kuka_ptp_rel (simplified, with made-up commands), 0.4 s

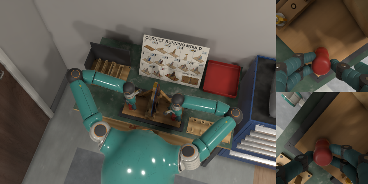R joints 99 60 -70 131 90 -89 48, 364 -115 77, 0 0 -100, 71 71 0, 22, tips 0 -20 145, 12 20 146, -12 19 146. L joints 119 73 -97 135 -86 71 -47, 362 165 78, 0 0 -100, -67 -74 0, 22, tips 0 20 145, 12 -18 146, -12 -20 146. Torso joints 414. Base. Camera -292 -128 1718, 41 15 -90, 28 -96 -3

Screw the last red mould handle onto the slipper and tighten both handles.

R: PTP_REL {A1 -0.94, A2 -0.45, A3 0.30, A4 -0.17, A5 -0.66, A6 -0.25, A7 48.12}
R: GRIP(7.6)
L: PTP_REL {A1 -1.19, A2 0.09, A3 0.56, A4 -0.19, A5 -0.34, A6 0.10, A7 -48.19}
L: GRIP(7.1)
SET_torso({t1 1.7})
